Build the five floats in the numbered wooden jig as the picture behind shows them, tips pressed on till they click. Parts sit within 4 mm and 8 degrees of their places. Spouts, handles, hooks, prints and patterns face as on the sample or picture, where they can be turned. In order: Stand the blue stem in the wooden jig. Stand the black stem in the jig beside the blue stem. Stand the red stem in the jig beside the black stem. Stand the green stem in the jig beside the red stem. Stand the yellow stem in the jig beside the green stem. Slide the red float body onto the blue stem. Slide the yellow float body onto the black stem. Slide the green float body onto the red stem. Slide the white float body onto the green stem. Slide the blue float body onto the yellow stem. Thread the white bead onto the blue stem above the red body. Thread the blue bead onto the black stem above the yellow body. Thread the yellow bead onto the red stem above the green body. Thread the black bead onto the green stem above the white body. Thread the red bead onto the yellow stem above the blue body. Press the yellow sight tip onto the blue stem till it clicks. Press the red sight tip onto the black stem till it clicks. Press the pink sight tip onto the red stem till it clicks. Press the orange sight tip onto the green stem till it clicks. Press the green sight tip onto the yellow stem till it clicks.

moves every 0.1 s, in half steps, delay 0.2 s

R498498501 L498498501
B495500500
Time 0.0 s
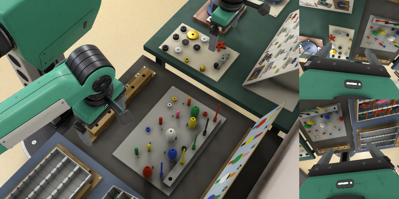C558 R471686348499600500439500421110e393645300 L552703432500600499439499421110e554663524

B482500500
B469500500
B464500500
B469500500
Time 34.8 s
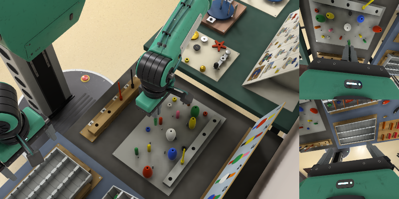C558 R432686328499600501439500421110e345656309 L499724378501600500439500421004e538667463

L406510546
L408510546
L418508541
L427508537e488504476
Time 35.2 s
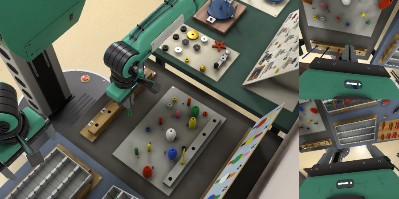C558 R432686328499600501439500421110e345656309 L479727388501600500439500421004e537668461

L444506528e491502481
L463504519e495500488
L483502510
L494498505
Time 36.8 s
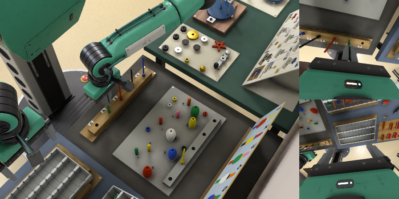C558 R432686328499600500439500421110e345656309 L463738395500600500439500421004e534674454

L501504502
L501512502
L499516502499498502500
L499516502499498502516
L499510502500500500500
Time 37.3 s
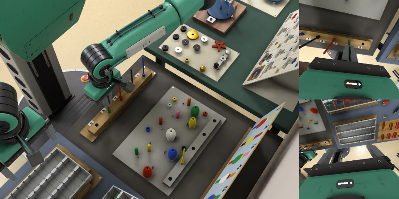C558 R432686328499600500439500421110e345656309 L463739395500600500439500421004e534675455

L499504504
hold
hold
hold
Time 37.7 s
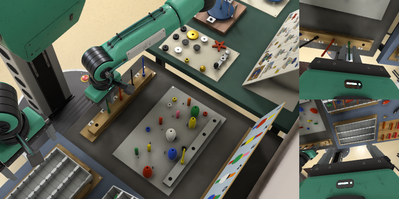C558 R432686328499600501439500421110e345656309 L463742395500600501439500420020e534677455

hold
hold
hold
L499480502
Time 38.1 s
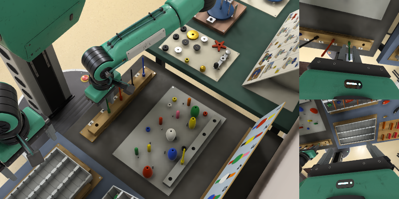C558 R432686328499600500439500421110e345656309 L463742395500600501439500420020e534677455

L499460502
L499438502
L501422502
L504428499e501452504
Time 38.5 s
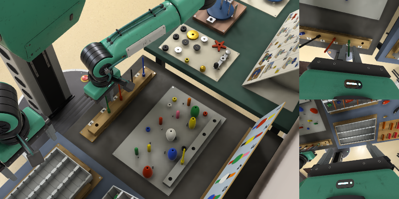C558 R432686328499600501439500421110e345656309 L463736395500600501439500420020e534674455

L513444491e501464504
L536464475
L560478457500500500503
L578492445
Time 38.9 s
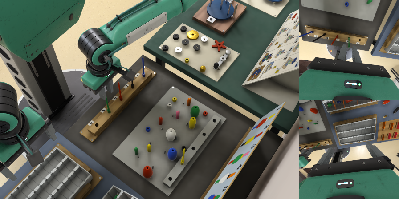C558 R432686328499600500439500421110e345656309 L465722393500600500439500421020e534666456

L587500438
L590504434
L590506434e495502490
L590506434
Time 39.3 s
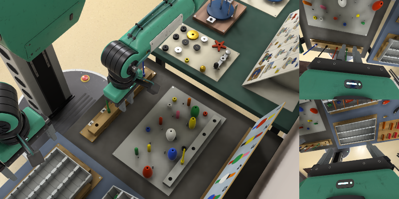C558 R432686328499600500439500421110e345656309 L482721381499600501439500420023e535666457

L590506434
L587506436
L588506434
L584506439e476506460
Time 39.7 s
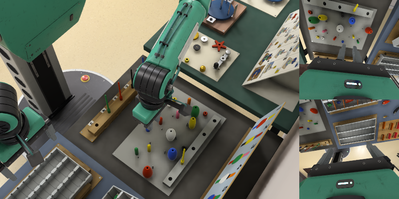C558 R432686328499600500439500421110e345657309 L502722366499600501439500420023e534667454

L574506444e474504461
L555502460e476502466
L534502476
L516498488
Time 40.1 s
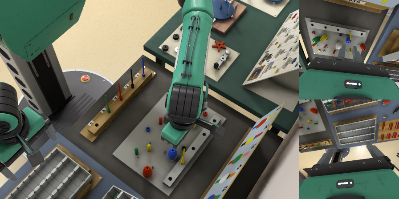C558 R432686328499600500439500421110e345656309 L519724353499600501439500420023e529668447

hold
hold
hold
L499510504
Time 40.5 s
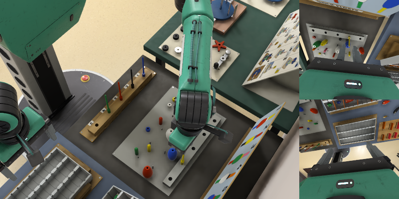C558 R432686328499600500439500421110e345657309 L522724350500600500439500420023e527669444

L499524504
L499542502
L499552502
L497554503498500499500
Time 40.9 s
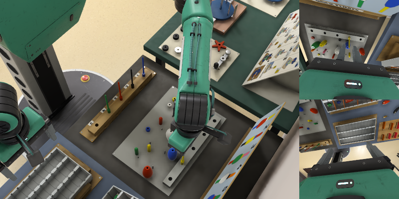C558 R432686328499600500439500421110e345657309 L522728350500600500439500420023e527670444

L499548504
L499536504
L499526502
L499512502
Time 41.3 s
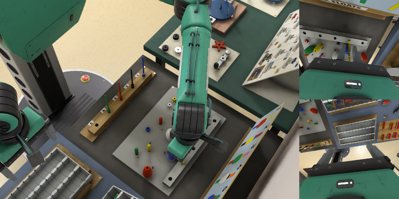C558 R432686328499600501439500421110e345657309 L522739351500600500439500420023e527677444

hold
hold
L499498504500500500477
L499500502
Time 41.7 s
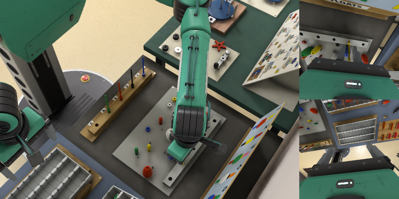C558 R432686328499600500439500421110e345657309 L522742350500600499439500420023e527679444

hold
hold
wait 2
L499482504e499488498
L499464504e499476496
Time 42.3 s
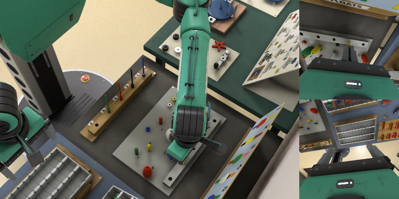C558 R432686328499600500439500421110e345657309 L522742350500600500439500420004e527679444

L501444502
L499438504
L485444510
L466458517
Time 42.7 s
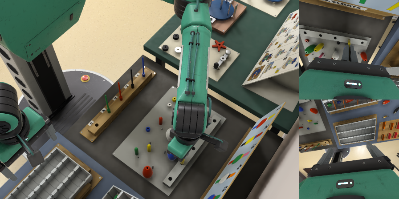C558 R432686328499600501439500421110e345656309 L522735350500600500439500420004e527675444

L441474531
L419486541e512486518
L407496548
L403500549
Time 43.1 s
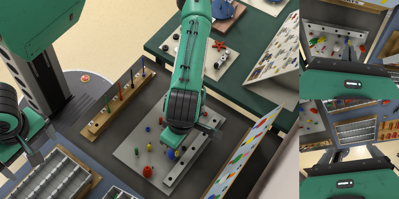C558 R432686328499600501439500421110e345656309 L515726354500600499439500420004e529670447

L399504548
L399504548
L401506548e497500495
L401504548
